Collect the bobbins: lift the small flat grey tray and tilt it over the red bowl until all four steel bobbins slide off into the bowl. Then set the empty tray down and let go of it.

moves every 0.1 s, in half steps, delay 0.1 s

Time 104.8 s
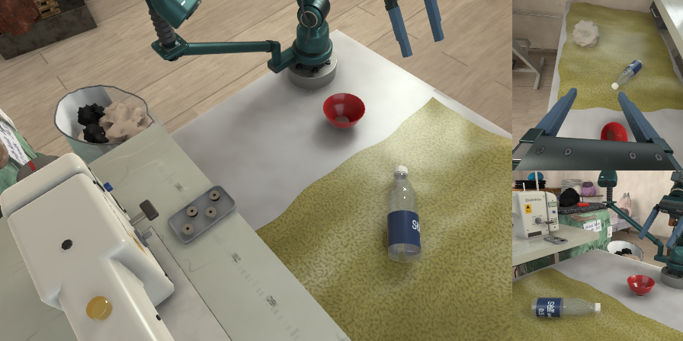C556 R573629408532574441416494447080

hold
R494500494500504500500
R487502483499508502500
R468504463499518502500
R447508440498530503500
R427508422496540502500
R415510412495546504500
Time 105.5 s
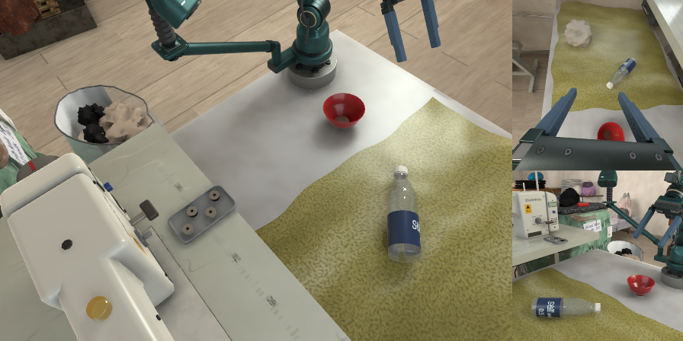C556 R569629403526574438411493454080

R407510410495548504500
R402510409494548506500
R396512408493550505500
R393512409493550505500
R388514410494550503500
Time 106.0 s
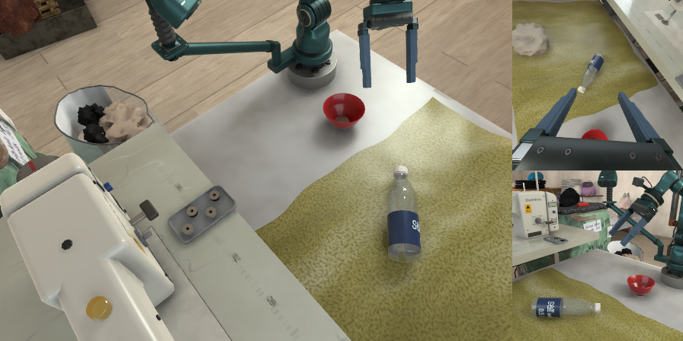C556 R550632384502573432402489486080

R385514411492548502500
R381516414492548502500
R379518417489546503500
R376518422489546503500
R375520424489544503500
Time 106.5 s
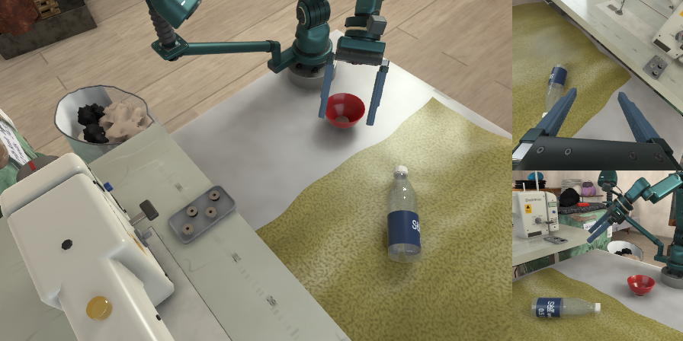C556 R526635365476570432403488522080

R375522428487544502500
R373524432487542502500
R373526436486540501500
R371528440485540503500
R371530444483538502500
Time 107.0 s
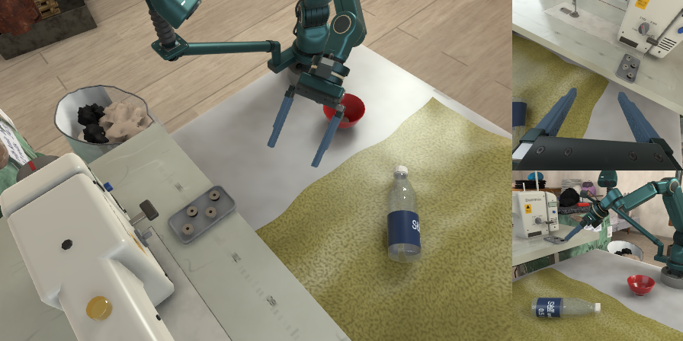C556 R499640351455564438415490551080

R369532450482538503500
R379532458482534503500
R394528467482530503500
R417522476485524503500
R440516484489516503500
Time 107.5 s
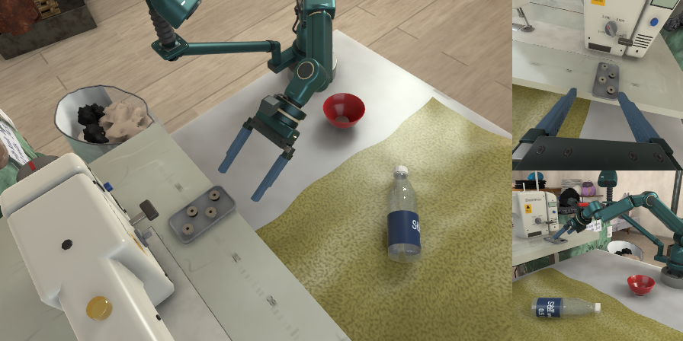C556 R473647341439557445431496572080

R461512492492510502500
R478506494495506501500
R489504496
R495500497
hold
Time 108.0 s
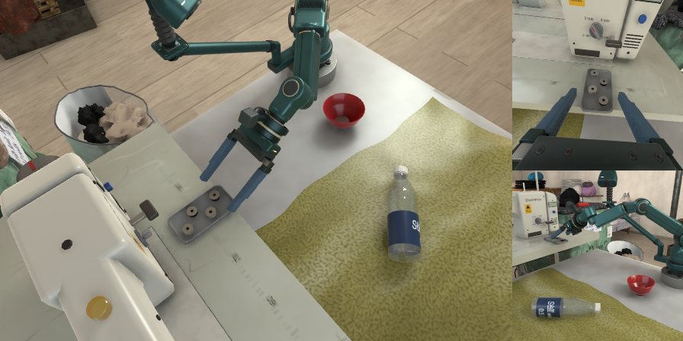C556 R465650339434553447437500578080

hold
R498500499
R495504497
R491508492
R484518488
R478524485
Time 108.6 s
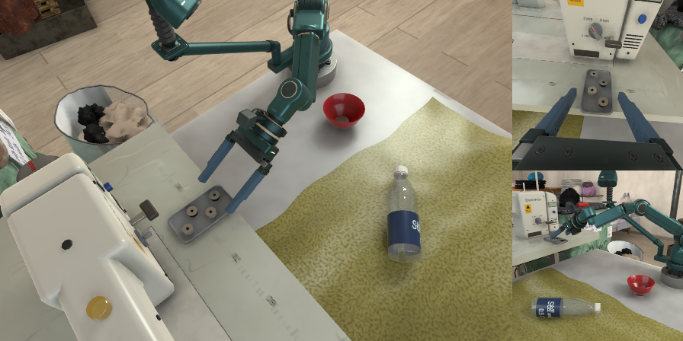C556 R464650338434553447437500578080

R478528485
R482528487
R489522491
R494516494
hold
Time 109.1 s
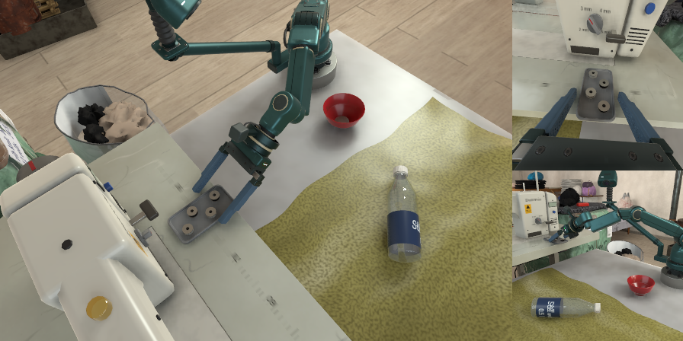C556 R460655335434553447438500578080

hold
hold
R500500500500500500460
R500500500500500500460
R500500500500500500460
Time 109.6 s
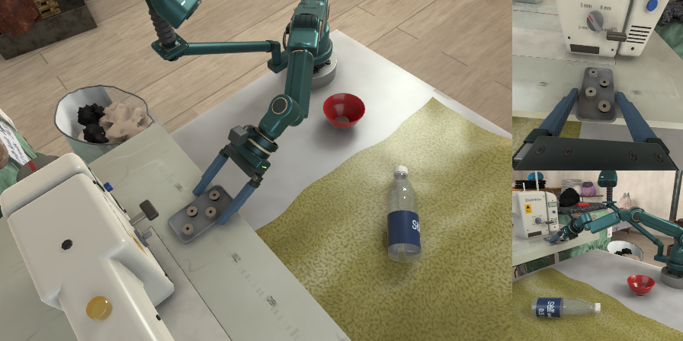C556 R459656335434553447437500578070

R500500500500500500490
R500500500500500500490
R500496500500500500490
R500490500
R500484500
R502480501
R500482500
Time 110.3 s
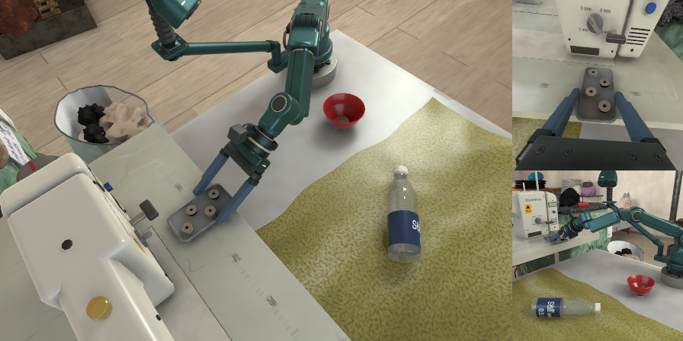C556 R459655335434553447437500578069

R500484500
hold
hold
hold
hold
R508496502500502500500
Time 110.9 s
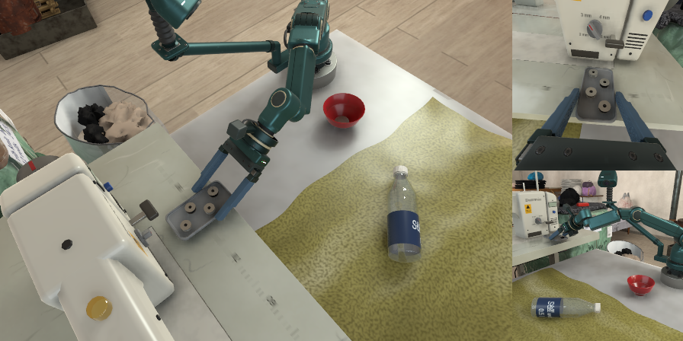C556 R459653335434553447437500578069

R519496506500504500500
R540492514501506498500
R559492522503508499500
R581490532503510499500
R593490542503512499500
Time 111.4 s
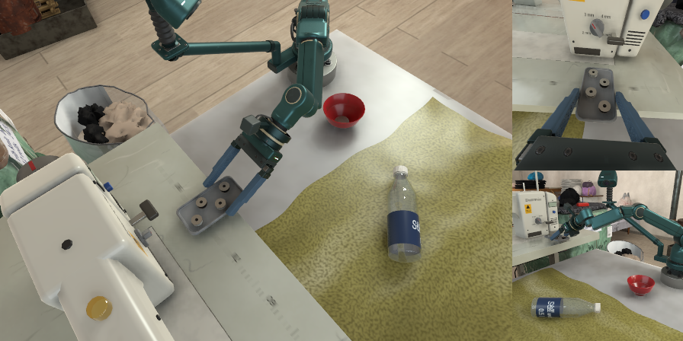C556 R467651338432554450440500580069

R600492551501512498500
R600494555501510498500
R598500563503508499500
R596502566503508499500
R593506572
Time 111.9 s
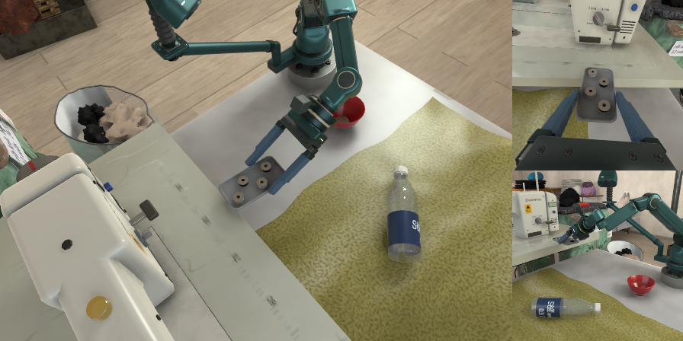C556 R485650347429554455446499584069

R592508573504506498500
R587510578
R586512579504504498500
R581514583
R580516585504502498500
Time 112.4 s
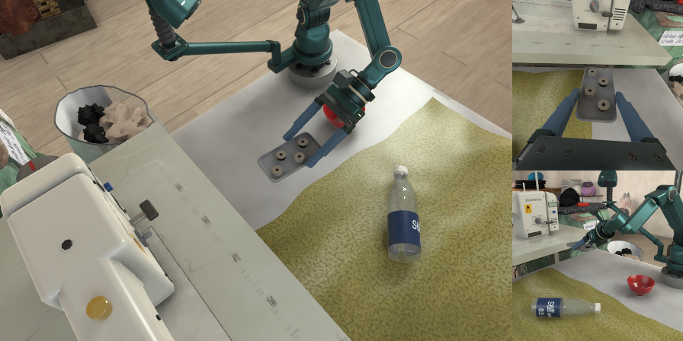C556 R505651362428555458448499586069

R577518588
R576518589505500496500
R572520592506500497500
R569520593506500497500
R565522595506498497500
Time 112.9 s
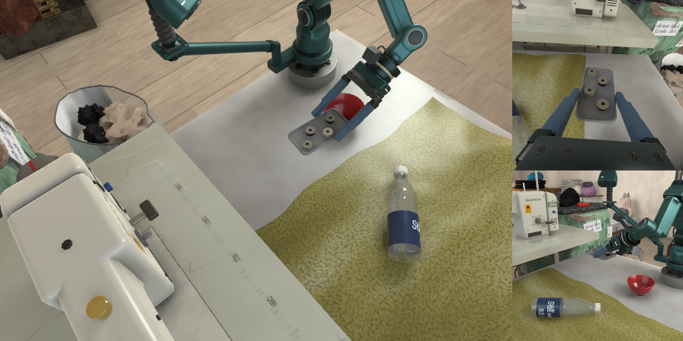C556 R523655383429558459448498586069

R564522597506498497500
R561522599506496497500
R558522600506496497500
R554524603507496495500
R553524604507494495500
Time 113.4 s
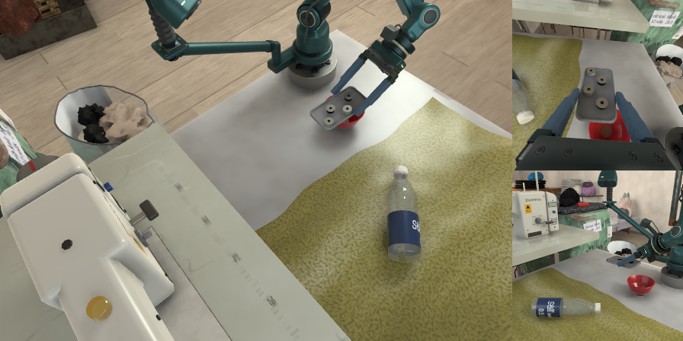C556 R536659403432560459445496584069

R550524605507494495500
R546524605509494496500
R539522596508494498500
R532520585506494497500
R523514564506496497500
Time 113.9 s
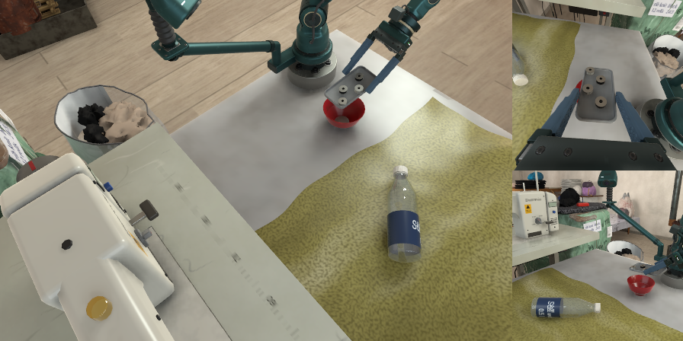C556 R546664424436564458441494580069

R515510546
R508506526
R505504512
hold
hold
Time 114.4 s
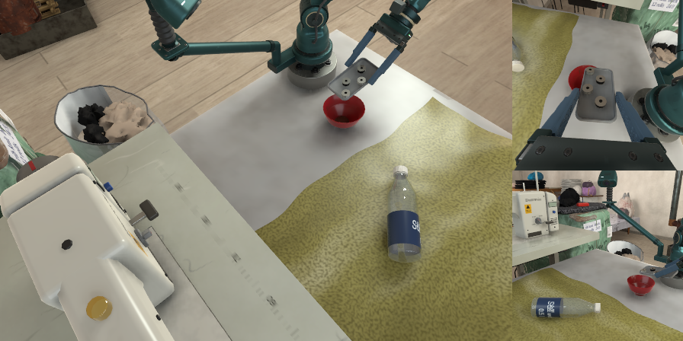C556 R548666431437566459440493580069

hold
R501500503505496499500
R501498505514494496500
R500498507523490492500
R499498509528490491500
R498496508530488492500
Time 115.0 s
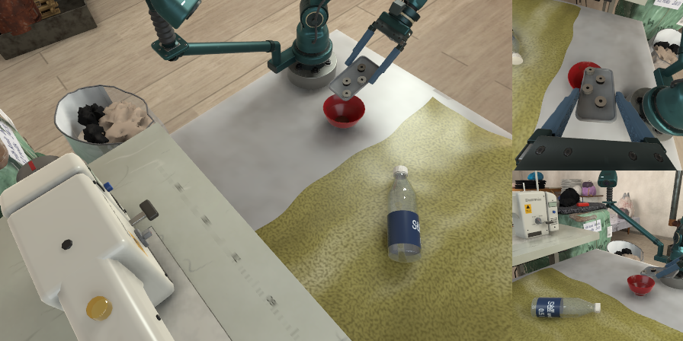C556 R549666432441571462437488576069

R497496505532486493500
R496494500533486496500
R493494496533484496500
R491494495533484498500
R491494492532482500500
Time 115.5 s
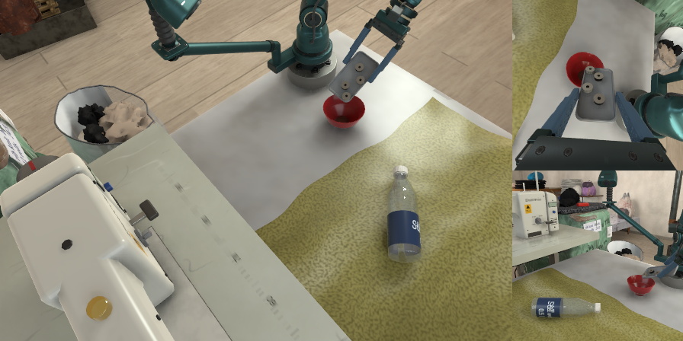C556 R548665433448581475429474565069

R492494491531482502500
R490494490531480502500
R491494488532480505500
R489492487534478506500
R490492485534476508500
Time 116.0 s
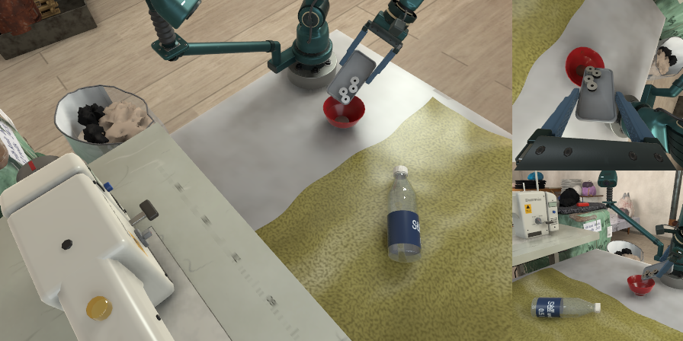C556 R546664431449585488421460547069

R490492485533474510500
R492494486534472513500
R493494484536472514500
R495496485537472516500
R496496486536472518500
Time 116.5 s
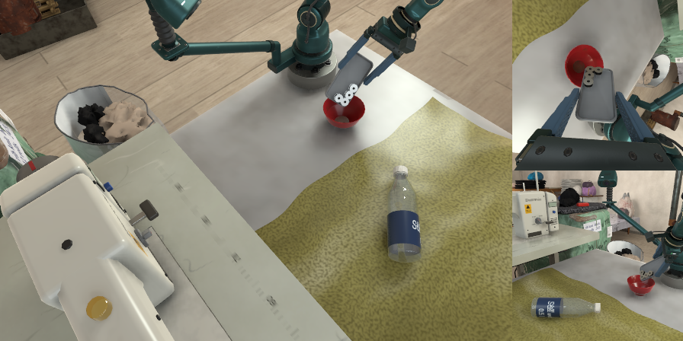C556 R544662428444583500419444519069

R497496489535470520500
R497496489534470522500
R497496489534470522500
R499498490534472522500
R501498491531472522500
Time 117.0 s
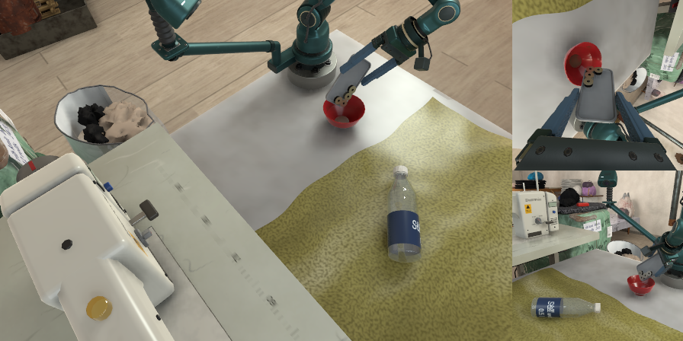C556 R543661425431572506428432486069

R501498491531472522500
R501500491530474524500
R502500492528476523500
R502502492527476522500
R504502493526478519500
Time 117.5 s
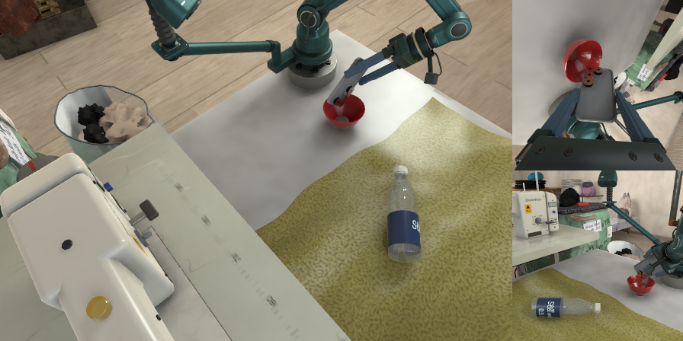C556 R543661423419558507445428458069

R504504493526478519500
R504504493524480518500
R501502494521482516500
R500502496515488513500
R499498495505494507500
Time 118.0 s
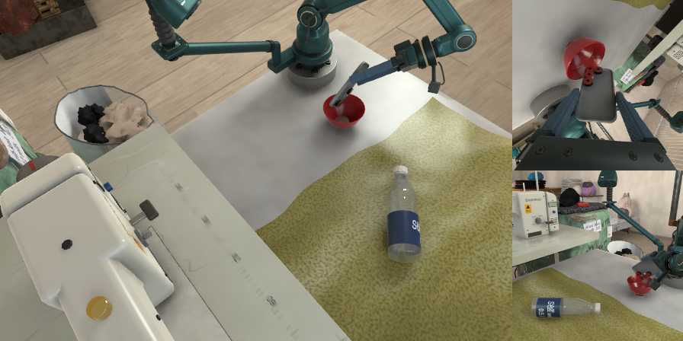C556 R544662422411545503463431438069

R495494493495500501500
R489488487484506496500
R483482481474510492500
R480480475468514491500
R477478471467514490500
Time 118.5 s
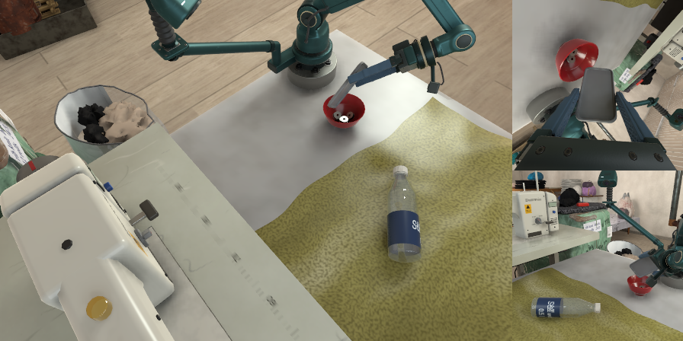C556 R542660419411546501461427445069

R475482467467514490500
R475484467467512490500
R479490472472510493500
R484492479480508495500
R491496488
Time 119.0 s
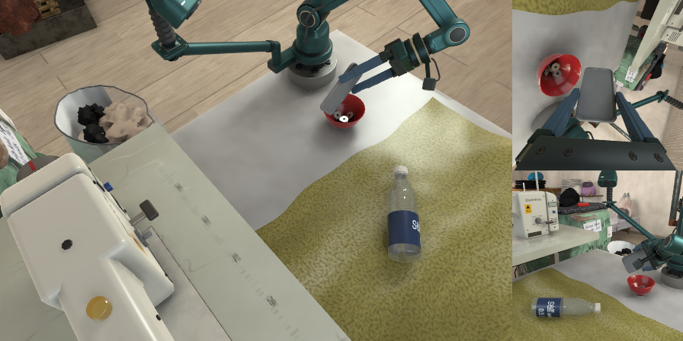C556 R537657413415552498452420465069

hold
hold
hold
R492498486495502497500
R482496471489506496500
R465492445477512492500
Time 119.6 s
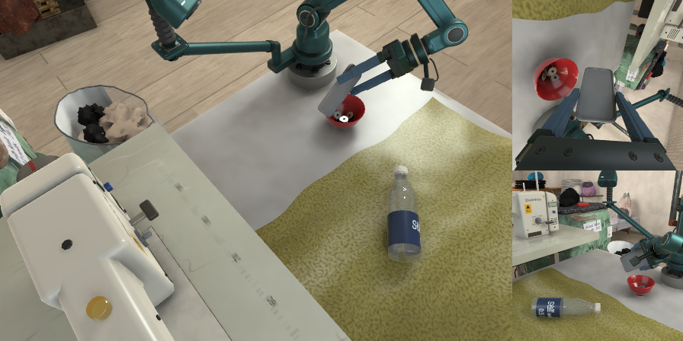C556 R536656411415553498450419470069

R451488424468514491500
R439486410462516490500
R433484404459516488500
R430484405457516487500
R428484404456516489500
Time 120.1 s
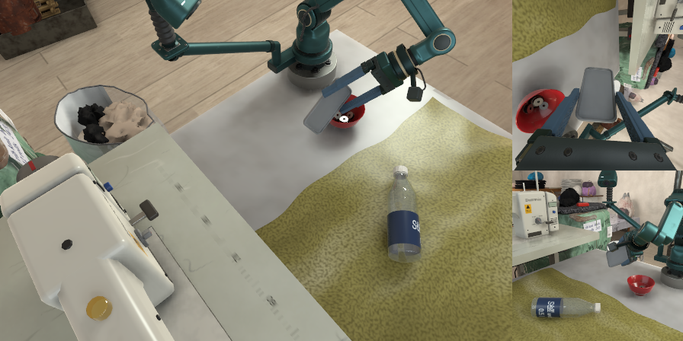C556 R526654396419558495442419494069

R426482407456516489500
R424482408456516489500
R423482410456514489500
R422482411456514489500
R422482414456514489500
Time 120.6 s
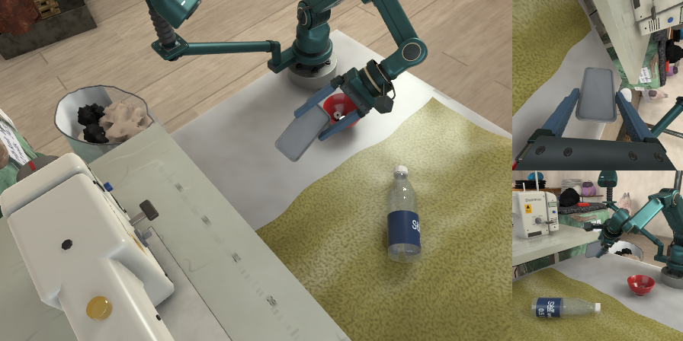C556 R510651377424563486436428526069

R421480416456514489500
R418480418456512489500
R417482420453512489500
R416486422453510489500
R415490423453510489500
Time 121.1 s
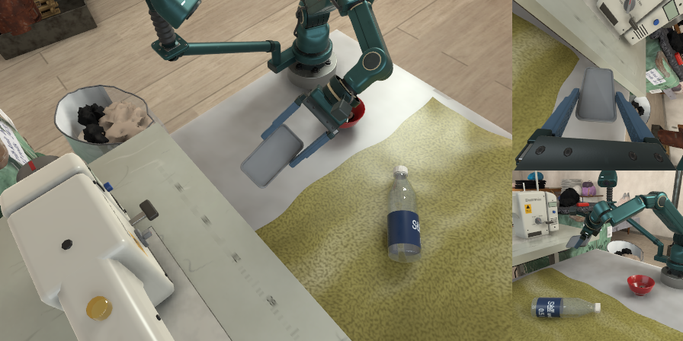C556 R493647360427563473434446553069

R414498425454510488500
R410504428455510486500
R411514430455510486500
R411520435457508487500
R417528443460508486500
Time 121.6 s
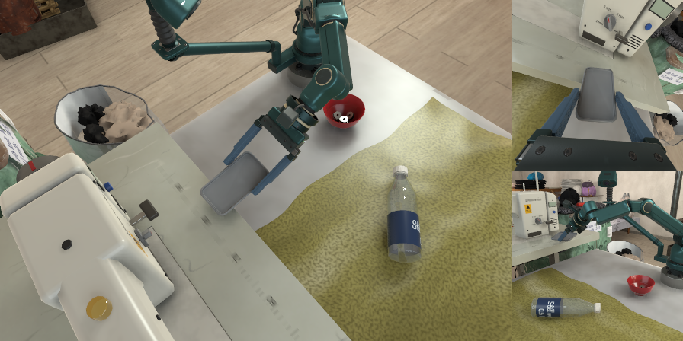C556 R475647345430559459435473571069

R427532451464506486500
R439534462470504488500
R452530470477504492500
R470524480
R484518488
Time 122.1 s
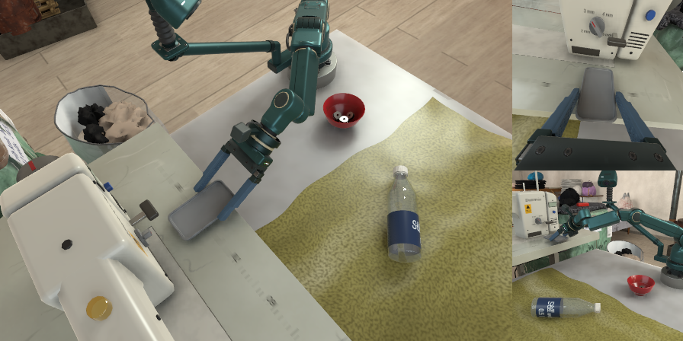C556 R460654335433554449437497578069

R492512493498500499500
hold
hold
hold
hold
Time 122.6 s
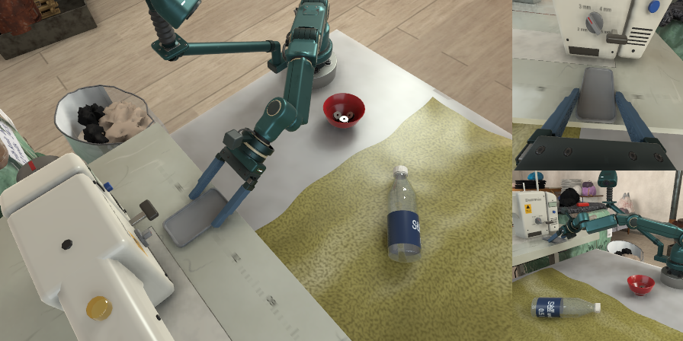C556 R457656333433553447438500578069

R502502501500500500511
hold
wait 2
R502498501
R502492501
R506482506
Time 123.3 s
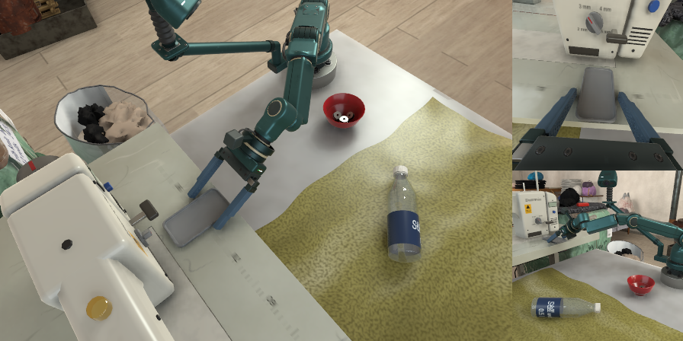C556 R457656333433553447438500579080

R513470510
R522458517
R532448525
R538444531
R542448536
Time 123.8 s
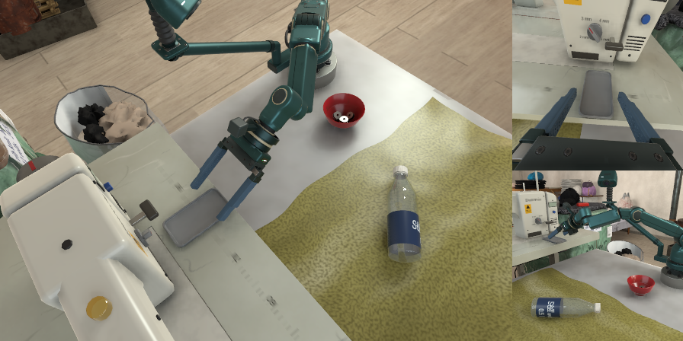C556 R460651335433553447438500578080

R538458531
R530470524
R517482514
hold
hold
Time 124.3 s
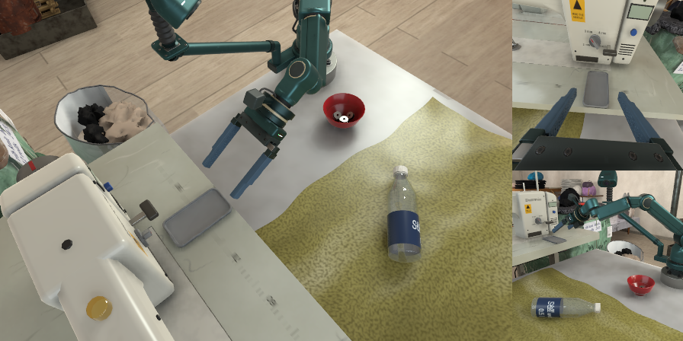C556 R468641342433553447438500578080

hold
hold
hold
hold
hold
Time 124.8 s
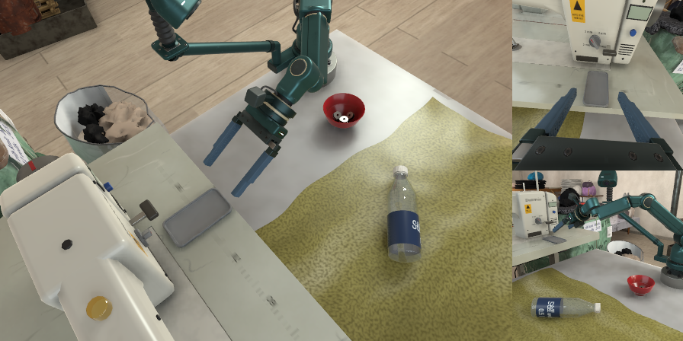C556 R468641342433553447438500578080

hold
hold
hold
hold
hold
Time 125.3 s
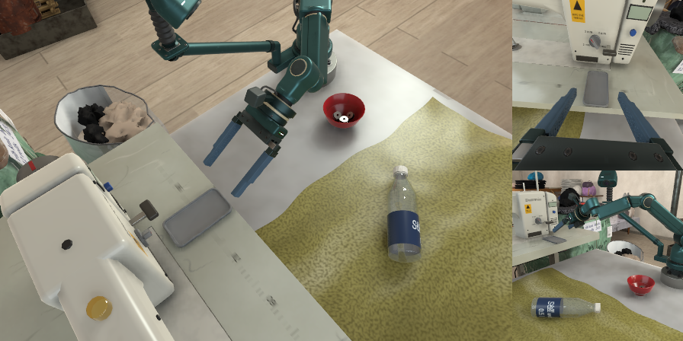C556 R468641342433553447438500578080

done
